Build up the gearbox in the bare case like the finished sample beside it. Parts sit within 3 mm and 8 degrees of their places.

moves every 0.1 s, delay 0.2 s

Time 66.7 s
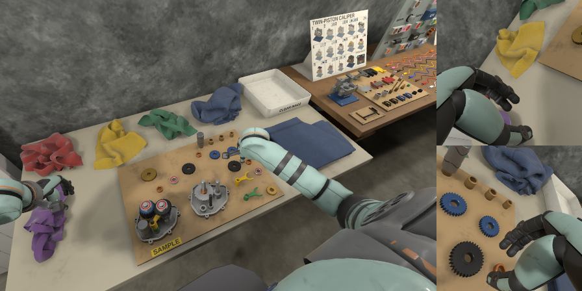C549 R528653375500600499502501600029t513518604i520560605m506560605e584611302 L402632320500600500523500403029t513482605i520440606m506440605e376562234

R508509506
R503504501
R501501500
hold
hold
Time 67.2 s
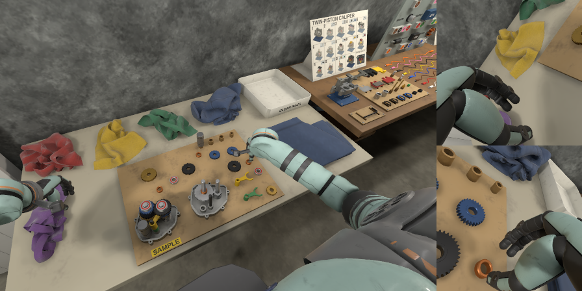C549 R535659381500600500504500600029t513518604i520560605m506560605e585610302 L402632320500600500523500403029t513482605i520440606m506440605e376562234

hold
hold
R500498498
R499498498
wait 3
R500502499
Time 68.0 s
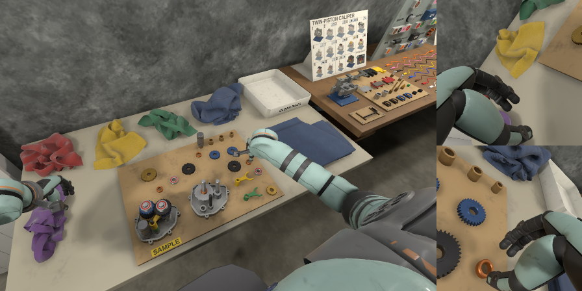C549 R535659381500600500504500600029t513518604i520560605m506560605e584610302 L402632320500600500523500403029t513482605i520440606m506440605e376562234

R500507499t500503500i500497500m500497500
R500512498t500505500i500495500m500495500
R499515498t500505500m500495500
R500512499t500504500i500495500m500495500
R500508499t500504500i500495500m500495500
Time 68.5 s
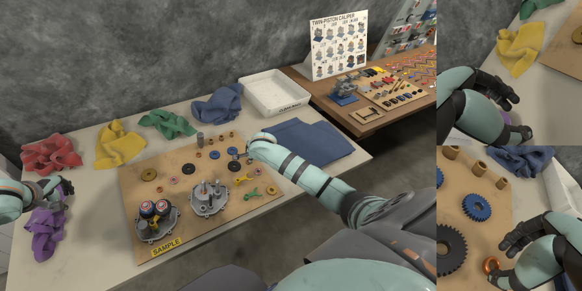C549 R534665380500600500504500600021t513522604i520556605m506556605e583611302 L402632320500600500523500403029t513482605i520440606m506440605e376562234

Rt500499500i500495500m500495500
Rt500502499i500499499m500499499
Rt501508498i499498499m500498498
Rt501514497i499497499m499497498
Rt501513497i499496499m499495499
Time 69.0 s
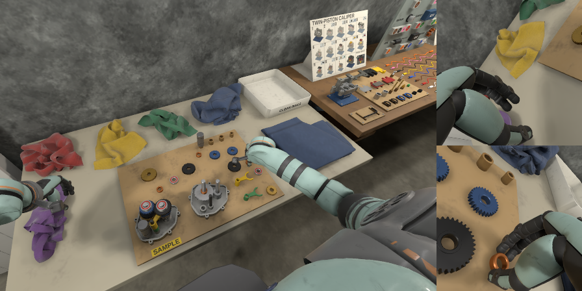C549 R534667381500600500504500600018t513522604i520553605m506553605e582612302 L402632320500600500523500403029t513482605i520440606m506440605e376562234

Ri499495498m500494498
Ri499494498
R500494499
R499487498
R494480492
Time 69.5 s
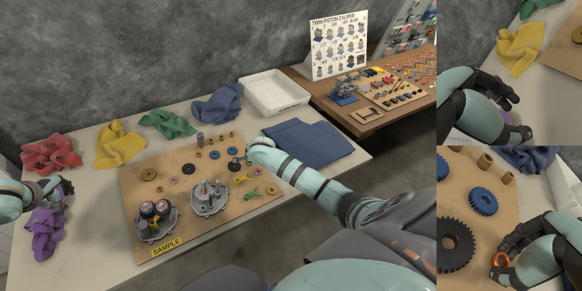C549 R534666380500600500504500600017t513524604i520553605m506553605e583612302 L402632320500600500523500403029t513482605i520440606m506440605e376562234

R488475484
R481471475e497505494
R476469470500501500500e492508492
R473470467e486512491
R472471466e480513490
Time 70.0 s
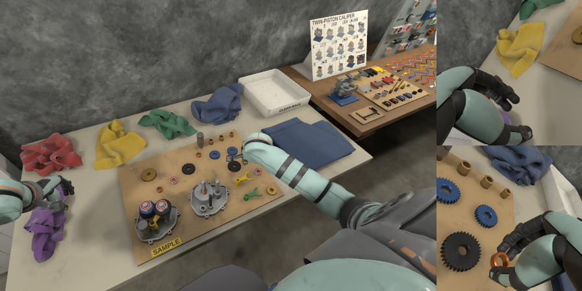C549 R526653370500600500505500600017t513524604i520553605m506553605e582614298 L402632320500600500523500403029t513482605i520440606m506440605e376562234

R472473465e475515488
R472474465e471515487
R473479467499501500500e468514487
R475483470e470511487
R483491478
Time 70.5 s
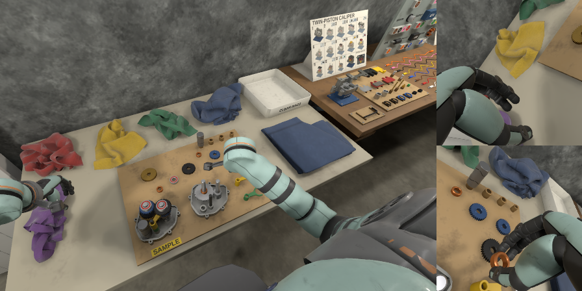C549 R511639352500600500506500600017t513524604i520553605m506553605e569622291 L402632320500600500523500403029t513482605i520440606m506440605e376562234

R491499488
R496501494
R499500497500500500500
hold
hold
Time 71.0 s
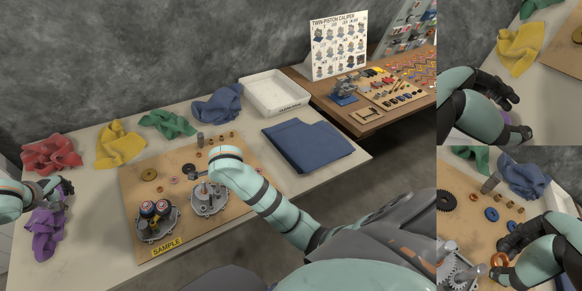C549 R506638345500600500506500600017t513524604i520553605m506553605e563624287 L402632320500600500523500403029t513482605i520440606m506440605e377562234

hold
hold
R501499500
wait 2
R498501496
R495502492
R496503493
R498504496
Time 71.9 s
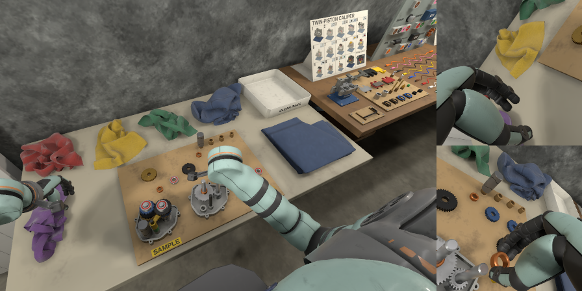C549 R505639344500600500506500600017t513524604i520553605m506553605e562624286 L402632320500600500523500403029t513482605i520440606m506440605e376562234

R500506499
R501509499
R502516499
R501523499e512497504
R501526499e512496505
